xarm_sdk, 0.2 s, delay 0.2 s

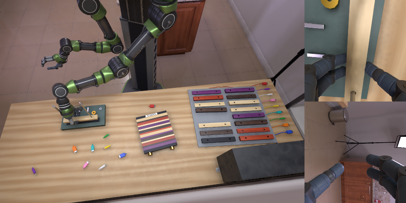R 359 -552 967, 62 -74 -26, 17 -20 97, 34, tips 0 -26 146, 12 25 146, -12 25 146. L 643 -153 934, -1 2 -100, 91 42 0, 22, tips 0 20 145, 12 -19 146, -12 -19 146. Base. Camera 878 432 1923, -45 -15 -88, -32 95 0
right.set_servo_cartesian([359.2, -552.4, 967.2, 105.1, 0.1, 40.2])
right.set_gripper_position(231)
right.move_thumb(0.0, -26.5, 145.8)
right.move_index(11.5, 24.9, 146.5)
right.move_middle(-11.5, 24.9, 146.5)
left.set_servo_cartesian([643.3, -153.4, 934.1, 180.0, -1.4, 114.9])
left.set_gripper_position(150)
left.move_thumb(0.0, 20.5, 144.7)
left.move_index(11.5, -19.0, 145.8)
left.move_middle(-11.5, -18.8, 145.8)
base.move(0.0, 0.0, 0.0)

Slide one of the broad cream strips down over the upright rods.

right.set_servo_cartesian([359.1, -552.4, 967.2, 105.0, 0.2, 40.2])
right.set_gripper_position(229)
right.move_thumb(0.0, -26.1, 144.9)
right.move_index(11.5, 24.3, 146.4)
right.move_middle(-11.5, 24.3, 146.4)
left.set_servo_cartesian([642.7, -153.1, 903.5, 179.8, -1.2, 114.9])
left.set_gripper_position(49)
left.move_thumb(0.0, 1.7, 137.8)
left.move_index(11.5, -2.9, 139.4)
left.move_middle(-11.5, -3.3, 140.3)
